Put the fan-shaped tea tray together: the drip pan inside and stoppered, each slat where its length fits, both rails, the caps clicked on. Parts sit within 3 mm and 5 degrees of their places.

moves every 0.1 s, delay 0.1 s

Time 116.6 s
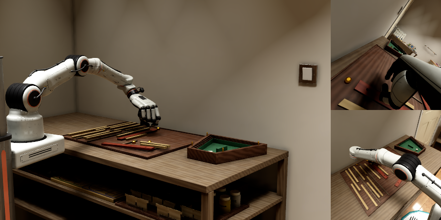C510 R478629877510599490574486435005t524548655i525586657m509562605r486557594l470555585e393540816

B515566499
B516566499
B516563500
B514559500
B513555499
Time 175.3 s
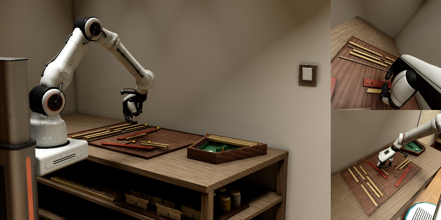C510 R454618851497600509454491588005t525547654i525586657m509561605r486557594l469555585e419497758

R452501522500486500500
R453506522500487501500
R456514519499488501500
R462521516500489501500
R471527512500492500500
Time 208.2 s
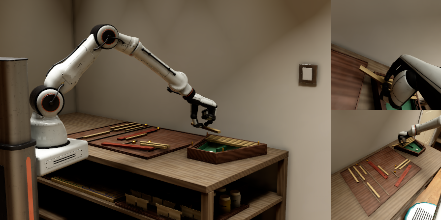C510 R550616815511599507587487548000t524551654i526580657m509564589r486560580l469559572e437504748

R504499493501498500500
R505499492500498499500
R505499493500498499500
R505499492500498500500
R506498491500497500500
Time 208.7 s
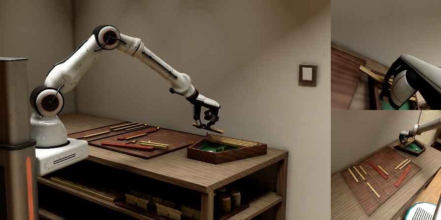C510 R553616811512599508585486552000t524551654i526580657m509564589r486560580l469559572e439505746

R506498491501497500500
R507499491501497499500
R508499489500497499500
R508499487500496500500
R509499486501495500500
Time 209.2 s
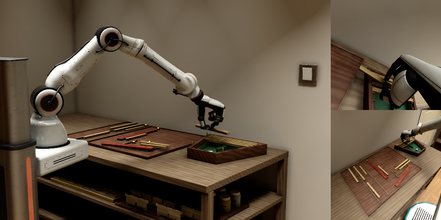C510 R557616806512599508581485557000t524551654i526580657m509564589r486560580l469559572e442507743

R511498484501495499500
R513498481501494499500
R515499477501492499500
R516501474501491500500
R516502473501491500500
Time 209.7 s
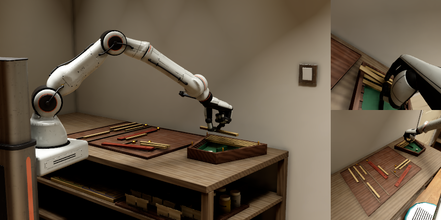C510 R565616796512599511573484566000t524551654i526580657m509564589r486560580l469559572e447510738

R513507477501492499500
R508514483501494499500
R503515491501497500500
R500510496
R499505498
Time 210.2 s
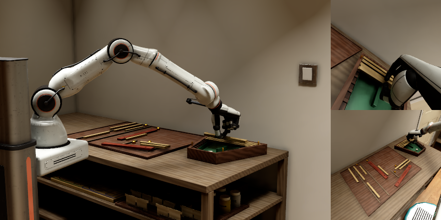C510 R570622787511599514565483574000t524551654i526580657m509564589r486560580l469559573e455518732

hold
hold
R499499500
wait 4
R498498500
hold
R498498500
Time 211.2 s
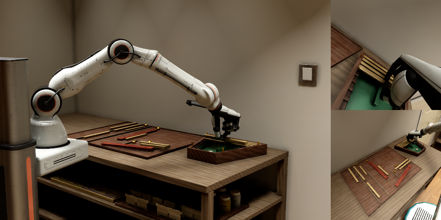C510 R570623787511598514565483574000t524551654i526580657m509564589r486560580l469559572e455519732

R498498500
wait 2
R498501500
R498504500
R498508501
R498509500
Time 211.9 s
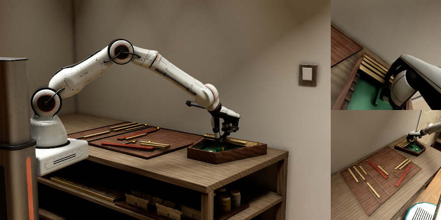C510 R570625787511598514565483574000t524551654i526580657m509564589r486560580l469559572e455519733

R498507500
R499503500
hold
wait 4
R499499499
R499500499
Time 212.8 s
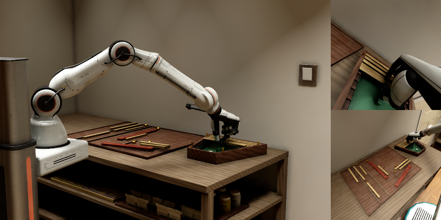C510 R570628788511598514565483574000t524551654i526580657m509564589r486560580l469559572e456520733

R499501499
hold
Ri500496499r500501499
hold
hold
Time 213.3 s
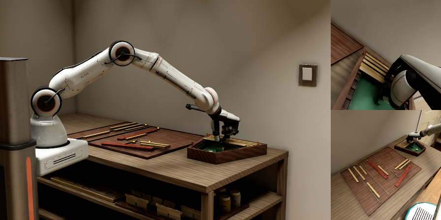C510 R570628787511598514565483574000t525551655i526580657m509564589r486561579l469559572e456521733

hold
hold
hold
R498500500
hold
hold
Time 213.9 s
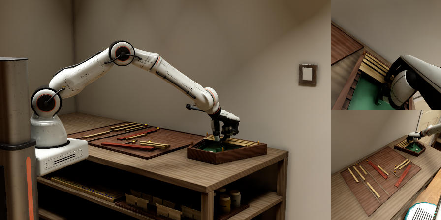C510 R570628787511598514565483574000t525551655i526580657m509564589r486561579l469559572e456521733

R499500499500501500500
R498500498500502501500
hold
R498499498500501500500
R497499498
R497500498
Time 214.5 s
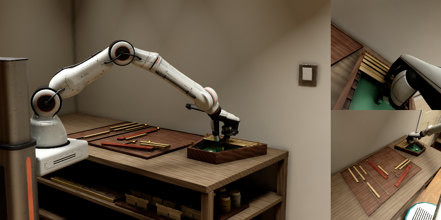C510 R569628787510599514567483572000t525551655i526580657m509564589r486561579l469559572e456520733

Rt501506497i501495497
R498499499
hold
R499499500
R499500500
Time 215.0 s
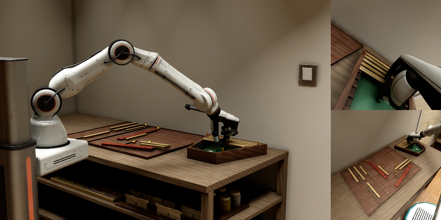C510 R569628786511599513567483572000t525551654i526581657m509564589r486561579l469559572e456520733

hold
R499500500
R499500500
hold
R499500500
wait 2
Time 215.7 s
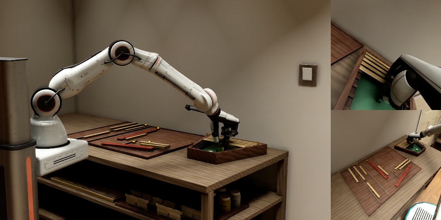C510 R569629786510599514567483572000t525551654i526580657m509564589r486561579l469559572e456520733

R499499500t500503499i500497499
Rt500501500i500500501
Rt500499500i500501500
Rt500498500i500502500
Rt500497500i500503500
Rt500496500i499504500
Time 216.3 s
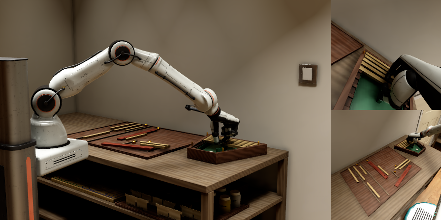C510 R569629786510599514567483572002t524549655i526581657m509564589r486561579l469559572e456520733

Rt500499500i499504500
Ri499504501
hold
hold
R499497500
R499493500
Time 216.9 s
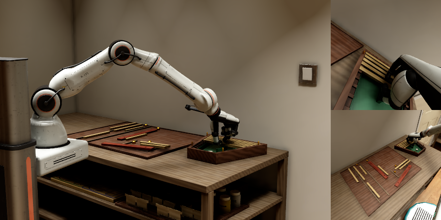C510 R569629786510599514567483572005t524548655i525585657m509564589r486561579l469559572e456520733

R499487500499500501500
R499483500497500502500i500500499m500498507r500498506l501497504
R500483500496500503500m500497510r500498505l500498504
R500484501496500503500m500498511r500497510l501497508
R499486501496500503500m499500509l501499505
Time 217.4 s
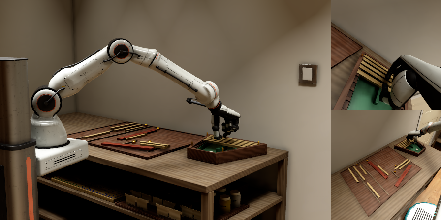C510 R569622786507599509568488573005t524548655i525586657m509561597r486559584l469557576e455518733

R500486501495500504500m499500503r500500505l501500504
R500489501495500504500i500499500m500500503r500500503l501500502
R500491501495500503500m500501503r500500503l500500502
R499494500497500502500m500501503l500500502
Rr500500502l500500502
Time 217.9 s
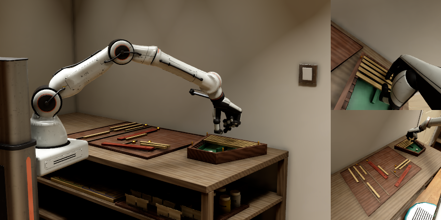C510 R569617787501600501568499573005t524548655i525586657m509562605r486557593l470556583e455519735

hold
hold
R494498504499498500500t500497500i500502500
R489498510499496500500t500491500i499508500
R480498520499493499500t499486501i498513500
R471499528499489499500t498484506i497516506
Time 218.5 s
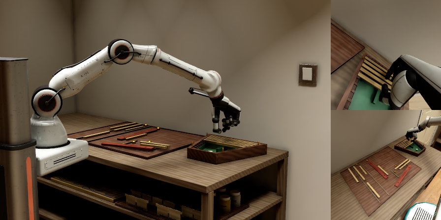C510 R568617788500600500567500575007t524546655i525587657m509562605r486557594l469556584e454519736

R466498534499487499500t496489508i498510507
R463499536499486499500t496494506i498507507
R462498538499486499500t497498504i499503504
R462498538499486500500
R463499538499485500500
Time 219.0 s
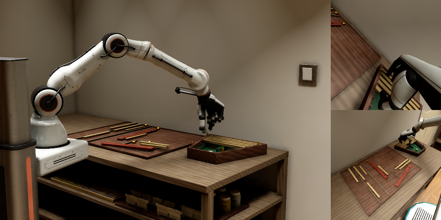C510 R550617807503600498546501589035t520528663i521606666m509562606r486557594l470556584e448513743

R462499537499485499500t502499501
R462498537499486499500
R462498538499486499500
R462500537499486499500
R462499537500485499500
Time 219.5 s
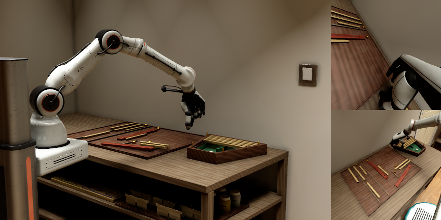C510 R530617828507600496521503598036t521527665i521607666m509562606r486557594l470556584e441510751

R463498537500485499500
R463498538500486499500
R462499537500486499500
R462499537500486499500
R463499537500486499500
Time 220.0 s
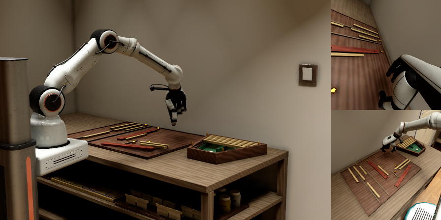C510 R510617849511599497493504600036t521527665i521607666m509562606r486557594l470556584e436510760

R463499537500485499500
R463500536500486499500
R463499536501486499500
R462499537501486499500
R464499536501486499500
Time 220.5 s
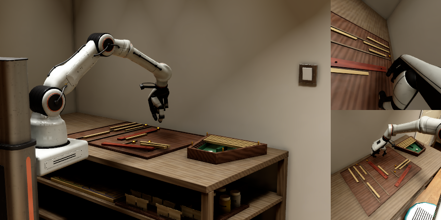C510 R490617870514599499466506594036t521527665i521607666m509562606r486557594l470556584e431514770

R463499537501485499500
R464499536501486498500
R464499536501486499500
R463501536501486499500
R465507535501487499500
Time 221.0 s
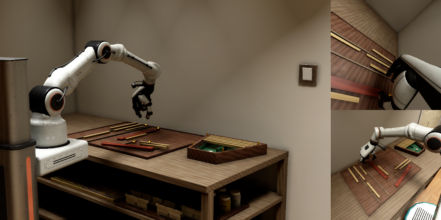C510 R470616891517598504442507581036t521527665i521607666m509562606r486557594l470556584e426524782

R468513532502487499500
R475521524502490499500
R482524516501493500500
R491520508
R498513502501499500500
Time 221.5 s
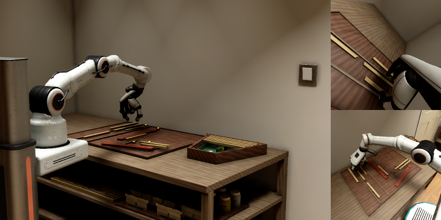C510 R454625907518598508426508567036t521527665i521607666m509562606r486557594l470556584e422541793

R501504499
hold
hold
R501499499
hold
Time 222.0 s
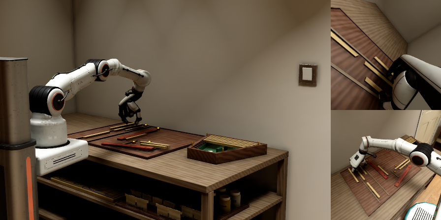C510 R454629907518598509426508567036t521527665i521607666m509562606r486557594l470556584e422544794

hold
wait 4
R501499498
hold
hold
hold
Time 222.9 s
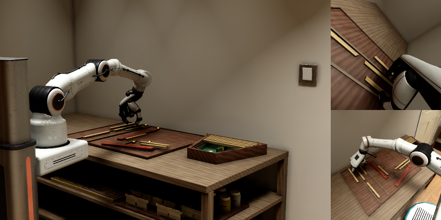C510 R454629907518598509426508567036t521527665i521607666m509562606r486557594l470556584e423544794

R499500498
R499502498501500500500
R498503498
R499503498
R499503498
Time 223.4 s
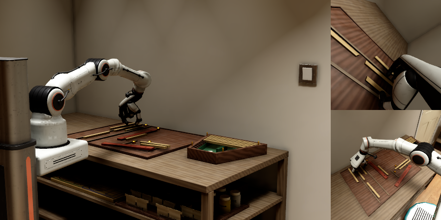C510 R454630907518598510426507567036t521527665i521607666m509562606r486557594l470556584e422543793

R499504498
R500504498
R500504499
R500504499
R500504499
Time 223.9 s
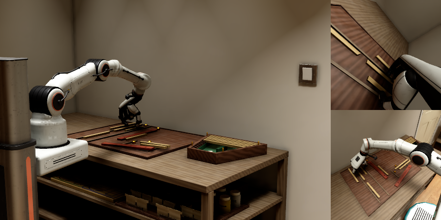C510 R454633907518598510426507567036t521527665i521607666m509562606r486557594l470556584e422543794

R500503498
R501502498
R500500499
hold
hold
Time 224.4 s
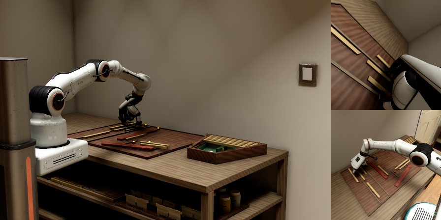C510 R454634907518598510426507567036t521527665i521607666m509562606r486557594l470556584e423544794

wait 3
R501501498i501500500
R501501497
R501501497500501500500
hold
R500500498500500500500
Ri500500501
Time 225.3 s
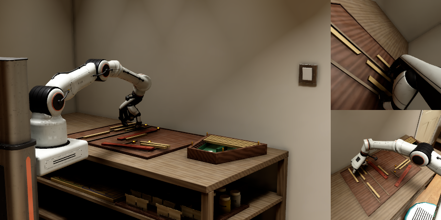C510 R454634907518598510426506567036t521527665i522606666m509562606r486557594l470556584e423543793

Rt501502495i499500500
R500499499t502508490
R500498499t503511491
R500496500t502510495
R499495500
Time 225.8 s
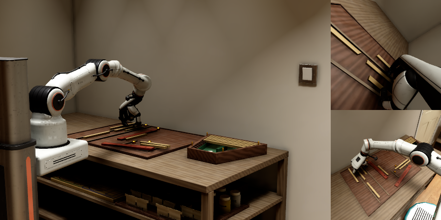C510 R454634907517598510426506567027t524536656i521606666m509562606r486557594l470556584e423544793

R497496501501499501500
R495497502502499501500
R495498503502499502500t500502500
R494498504502500502500
R494499504502500502500t500505500
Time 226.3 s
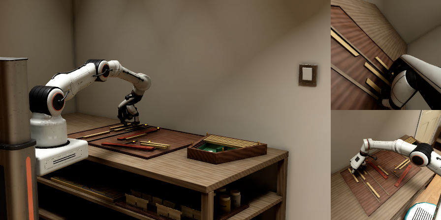C510 R452633909515598512425503566022t524541655i521606666m509562606r486557594l470556584e423544794

R494499503t500497500i501499500
R497499502501499501500t500498499i501496499m500500497r500500497l501500498
R498500501t500499500i502495491m500499500r499500500l501500500
Rt500507500i502491491m500500501
Ri501491493r500500501
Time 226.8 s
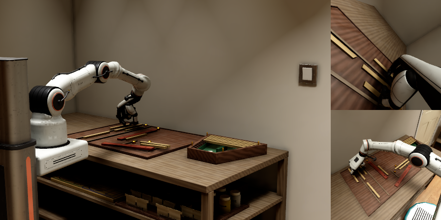C510 R449633911513598514425501566018t524541654i523601660m509561605r486557593l470556584e422546794

Ri501491498
Ri501489500
Rt500494499i500499499m500500499
Rt500494500i500499500m499500500
Rt500501500i500497500m499500500
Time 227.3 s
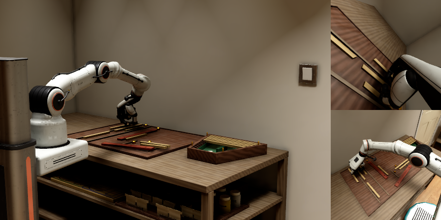C510 R449633911513598514425501566008t524546654i525589656m509562605r486557594l470556584e422546794

Ri500496501m500500501
Rt500502500i500499500
Rt500503499i500497498m500500499r500500499l500500499
R499498498500500501500t500501500i500497499m500501500r500499500l500500501
R498497499t500500499m500500499l500499500
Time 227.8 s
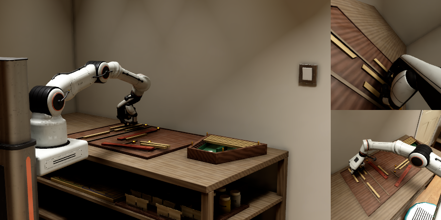C510 R449633911513598514425501566006t524547654i525587656m509561605r486557593l470556584e422546794

R499497499501500501500t501502499i501496499m500500496r500500496l500500497
Rt500499500i500500501m500500501r500501500l501500500
Rt500501500i500499499m500500501r500501500l501500500
Rt500500501i500501501m500500503r500500503l500500502
Rt500500501l500500501
Ri500500501
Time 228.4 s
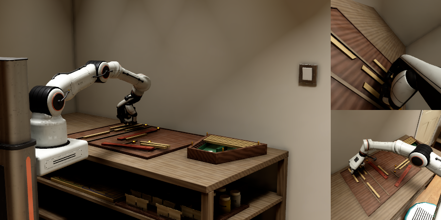C510 R449632911512598515425499566004t524548654i525585656m509561604r486557593l470555584e422545794

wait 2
R500504499
R500510499499500499500
R500510499
R499505499
R500502498
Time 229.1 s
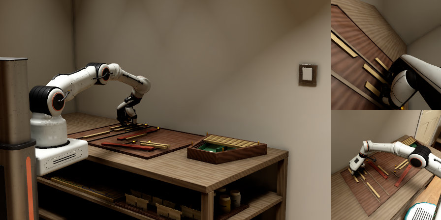C510 R449636911513598514425501566004t524548655i526586657m509561605r486557594l470555584e422548795

hold
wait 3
Rt500505500i500495500
R500501499
Ri501495500
Rt500503500i501495500
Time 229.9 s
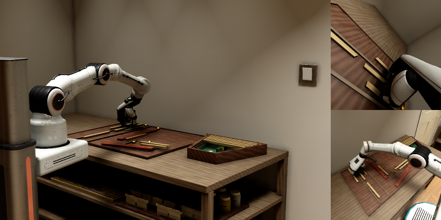C510 R449637911513598514425501566000t525552655i526582657m509561605r486557594l470555584e423548795

Rt500499499i500498499
Rt500502498i500497498m500500498r500500497l500500498
Rt500504497i500496497m500499495r500500496l501500496
Rr500500496l501501496
Rt501505498i501495498m500500495r500500496l501501496
